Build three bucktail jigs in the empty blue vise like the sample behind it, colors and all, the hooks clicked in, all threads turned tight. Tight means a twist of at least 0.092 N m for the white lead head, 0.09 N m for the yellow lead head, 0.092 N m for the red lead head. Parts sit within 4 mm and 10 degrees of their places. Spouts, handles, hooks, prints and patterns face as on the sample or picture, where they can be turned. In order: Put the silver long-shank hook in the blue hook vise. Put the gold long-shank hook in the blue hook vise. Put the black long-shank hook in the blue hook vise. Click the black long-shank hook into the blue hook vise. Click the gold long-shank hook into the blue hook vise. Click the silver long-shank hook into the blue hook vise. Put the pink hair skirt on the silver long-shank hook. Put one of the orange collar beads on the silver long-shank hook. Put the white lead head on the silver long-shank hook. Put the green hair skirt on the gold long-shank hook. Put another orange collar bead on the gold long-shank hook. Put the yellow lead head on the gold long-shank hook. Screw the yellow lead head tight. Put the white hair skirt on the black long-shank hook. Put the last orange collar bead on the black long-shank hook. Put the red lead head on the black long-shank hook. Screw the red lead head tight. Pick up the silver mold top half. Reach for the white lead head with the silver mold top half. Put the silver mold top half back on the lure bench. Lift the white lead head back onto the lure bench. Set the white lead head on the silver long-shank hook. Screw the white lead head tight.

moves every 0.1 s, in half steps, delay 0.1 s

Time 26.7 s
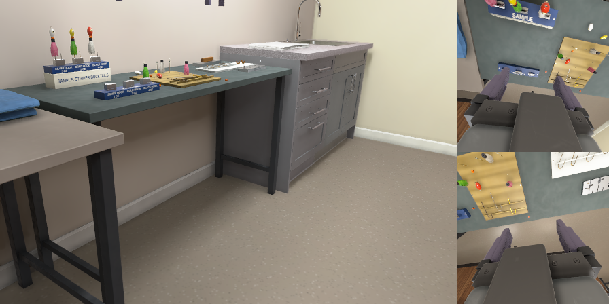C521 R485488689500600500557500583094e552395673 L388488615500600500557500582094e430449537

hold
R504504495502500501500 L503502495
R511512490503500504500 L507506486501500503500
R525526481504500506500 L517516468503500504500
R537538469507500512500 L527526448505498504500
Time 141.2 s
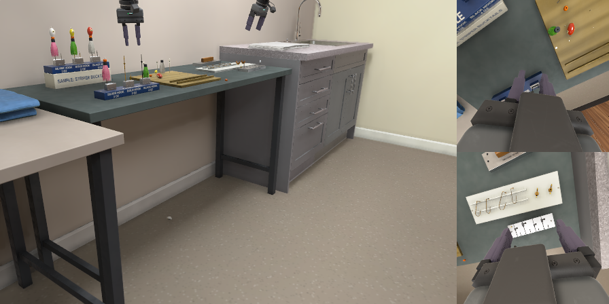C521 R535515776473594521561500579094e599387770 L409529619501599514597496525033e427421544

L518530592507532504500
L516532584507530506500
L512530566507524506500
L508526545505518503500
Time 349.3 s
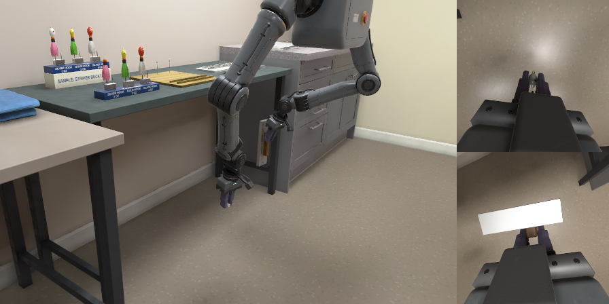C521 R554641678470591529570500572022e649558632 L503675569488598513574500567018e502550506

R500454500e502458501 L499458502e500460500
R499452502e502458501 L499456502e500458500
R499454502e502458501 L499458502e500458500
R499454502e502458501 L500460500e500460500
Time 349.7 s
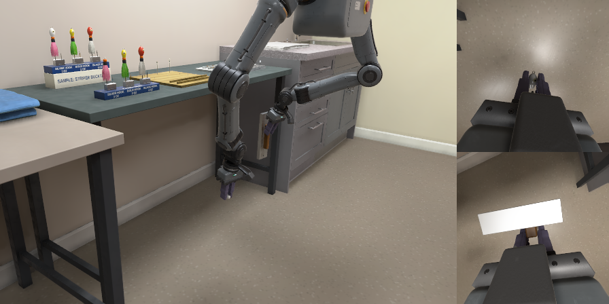C521 R554632678470591529570500572022e649549632 L503666570488598513574500567018e502541506

R500456500e502460501 L500462500e501460502
R500462500e500460500 L499468502e503462505
R500470500e498464501 L499474502e504468509
R499476502e499474502 L499480502e503476505
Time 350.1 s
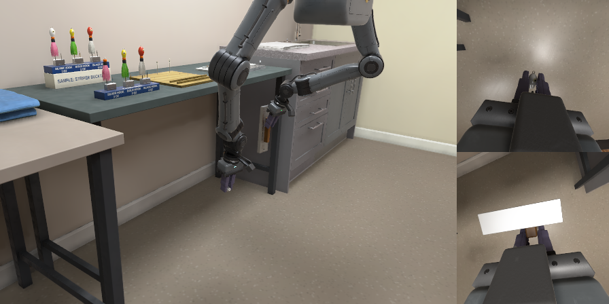C521 R554624678470591529570500572022e649540632 L503658569488598513574500567018e502533507

R499482502e499486502 L499486502e500486500
L499492502
hold
hold
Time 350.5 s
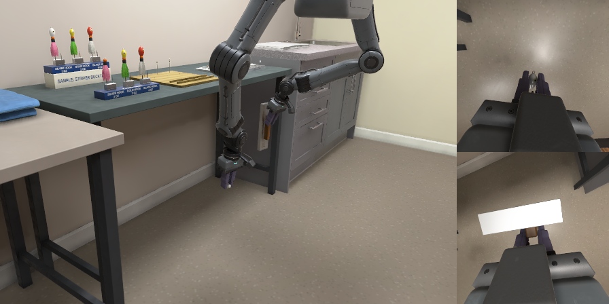C521 R554621678470591529570500572022e649536632 L503655569488598513574500567018e502529508

hold
R501492502
R499486502e502490501 L499492502e500492500
R499476502e502480501 L499480502e500480500
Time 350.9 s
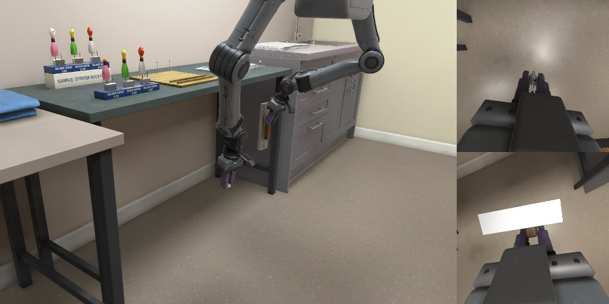C521 R554621678470591529570500572022e649536632 L503655569488598513574500567018e502529508

R499464502e502468501 L499468502e500468500
R500454500e504460499 L499458502e499460498
R500446500e504456499 L500450500e498456493
R499444502e504456499 L500450500e498454493
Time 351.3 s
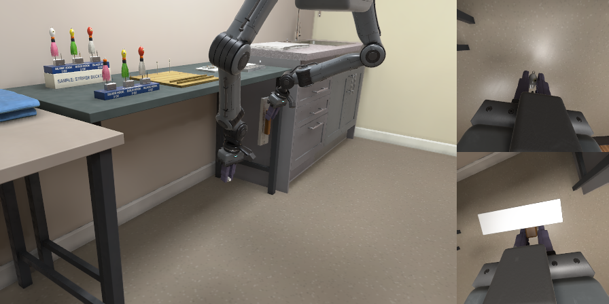C521 R554613678470591529570500572022e649530632 L503647570488598513574500567018e502523507

R499450502e504458501 L500456500e499458498
R499454502e502460501 L499458502e500460500
R499454502e502458501 L499458502e500460500
R499452502e502458501 L500458500e500458500
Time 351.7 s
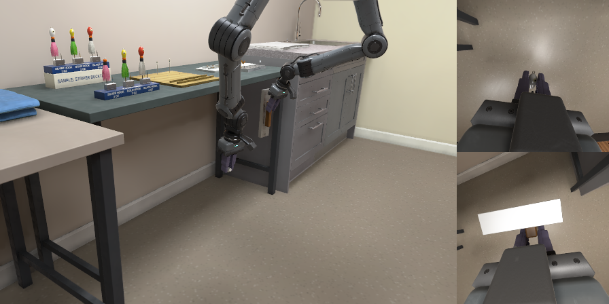C521 R554603678470591529570500572022e650521632 L503637570488598513574500567018e502513506

R500456500e502458501 L500462500e501460502
R500456500e502458501 L499462502e499460502
R499456502e502458501 L499458502e500460500
R499454502e502458501 L498458501e501460498
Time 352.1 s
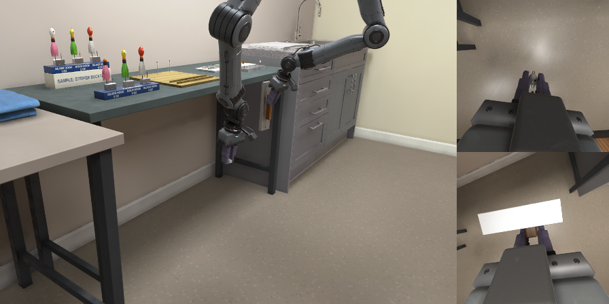C521 R554594678470591529570500572022e650512632 L504628570488598513574500567018e502504507

R499454502e502458501 L498460499e500460500
R500454500e502458501 L500460500e500460500
R499454502e502458501 L501458502e500460500
R499454502e502458501 L499460502e500460500
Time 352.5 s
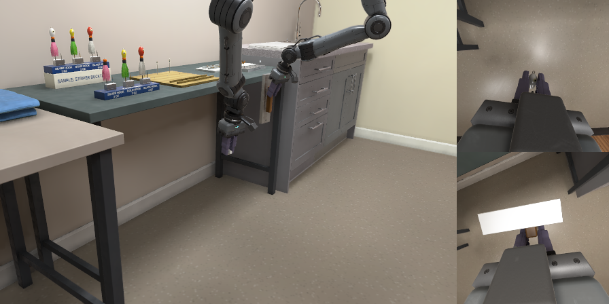C521 R554585678470591529570500572022e649503632 L503619569488598513574500567018e502495506

R499454502e502458501 L499460502e500460500
R500458500e500458500 L499462502e501460502
R500468500e498460501 L499470502e504464509
R500480500e496476501 L500484500e502478507
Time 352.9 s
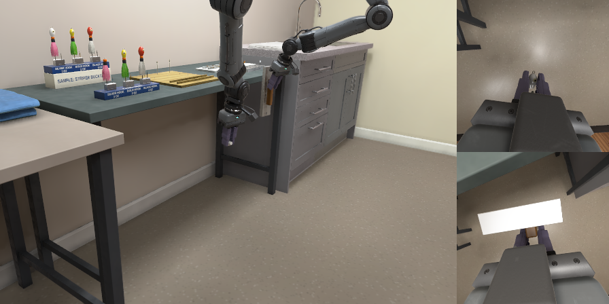C521 R554576678470591529570500572022e649494632 L503610570488598513574500567018e502486507

Re499492502 L499494502
hold
hold
hold
hold
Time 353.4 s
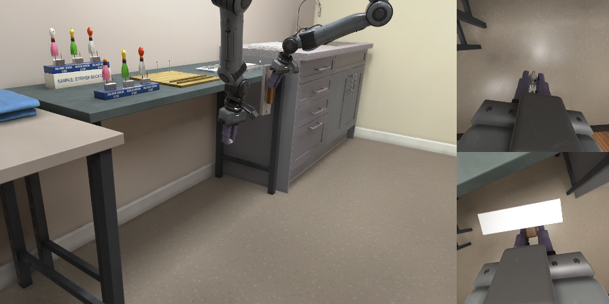C521 R554575678470591529570500572022e649491632 L503609569488598513574500567018e502484508

R499494502
Re493502481
Re487506465
R500494500e485506456 L500498500
R501490502504498499500e486504461 L504488499500496500500
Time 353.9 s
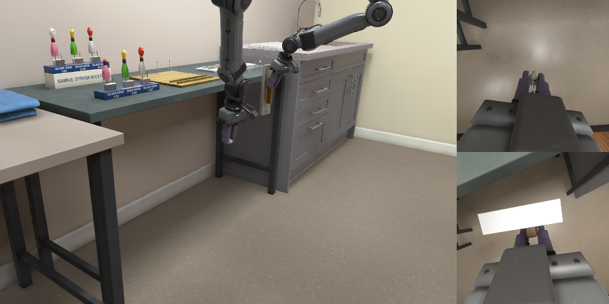C521 R554575678470591529569500572022e648491631 L503609569488598513574500567018e502484508

R502486501505496497500 L506474493500492500500
R502474507510490493500 L513458489500488500500
R504466509514486487500 L520444487498482499500
R504462509515484483500 L521438483499480498500
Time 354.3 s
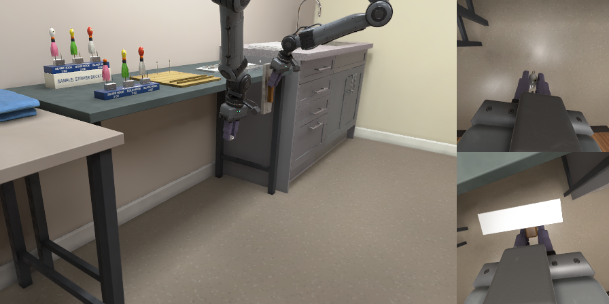C521 R555573678473591531567494574022e647491628 L505604568488598513570500571018e502482503

R507462512516482481500 L519438484501480498500
R507460519518480480500 L518438486500480500500
R509460521518480480500e503486594 L520440487500480500500e497478466
R510462524516482480500e497480599 L520440487500480500500
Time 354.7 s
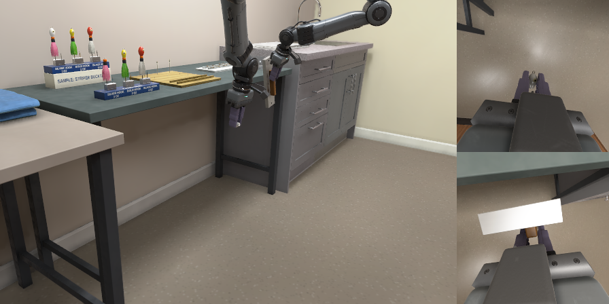C521 R556565681482590539554476581022e649490640 L510590564487599510559500581018e502477493

R513466527514482479500e491478591 L520438487500480500500
R515468529512482478500e486474587 L521438485498480499500
R515470529513482477500e480472588 L521438483498480499500
R514470533515482477500e476468585 L521438485500480500500
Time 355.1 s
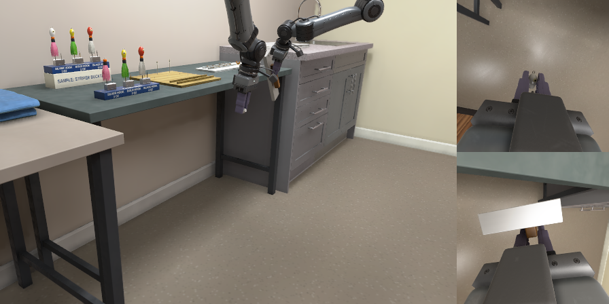C521 R559559686491588546536460584022e647485660 L514576561486599508545500589018e502472485

R516472533513482477500e476464580 L521440485500480500500
R518474534511482476500e478464571 L521440485500482500500
R517476536511484474500e480466563 L520438487500482500500
R517476536511484474500e480466557 L521438485499480502500
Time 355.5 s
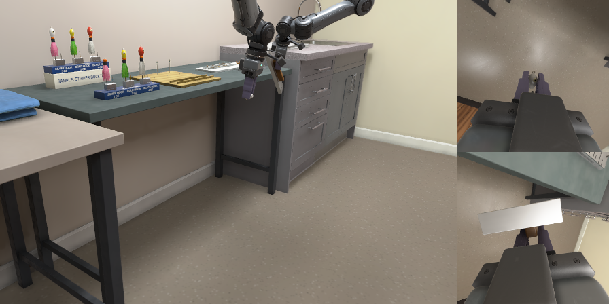C521 R563553693501585552516448584022e642479676 L519562557485599505532500595018e504468479

R517476536511484474500e485468546 L522440487499480502500
R518478534509484475500 L522442489500482500500
R518480532508486477500 L520446489500482500500
R518482532509486475500 L516456486499484502500e650530484
